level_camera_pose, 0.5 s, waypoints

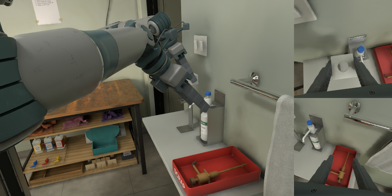R 126 234 557, 60 74 29, 43 1 -91, 56. L 165 239 859, 46 88 8, 19 -1 -98, 57. Base. Camera 522, -3 34 94, 100 9 0
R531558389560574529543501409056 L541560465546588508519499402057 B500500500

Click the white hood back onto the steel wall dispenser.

R530558385561573530544500410056 L557565450541591510524500403047
